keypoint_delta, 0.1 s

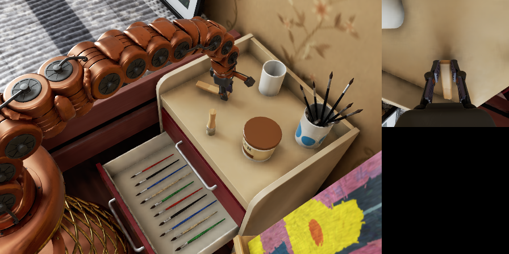R 138 999 828, 15 98 9, -48 15 -87, 26. Camera 1369, 1 83 56, 100 -1 0

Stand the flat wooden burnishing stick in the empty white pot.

R496464509509499475536492519
